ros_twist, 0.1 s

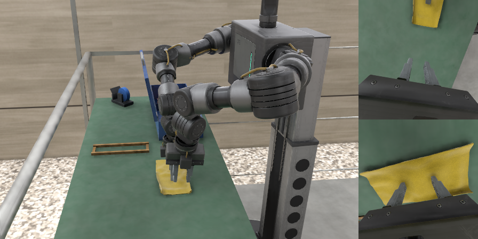R 425 92 18, 0 0 -100, 9 100 0, 66. L 437 346 161, 5 -21 -98, -99 10 -7, 30. Base. Camera 615 1271 786, -16 -90 -41, -98 18 0

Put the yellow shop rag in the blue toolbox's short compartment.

right_twist: {linear: {x: -0.007, y: 0.001, z: -0.023}, angular: {x: 0.00, y: 0.00, z: 0.00}}
right_gripper: {position: 0.066}
left_twist: {linear: {x: 0.000, y: 0.000, z: 0.000}, angular: {x: 0.00, y: 0.00, z: 0.00}}
left_gripper: {position: 0.030}
cmd_vel: {linear: {x: 0.000, y: 0.000}, angular: {z: 0.00}}
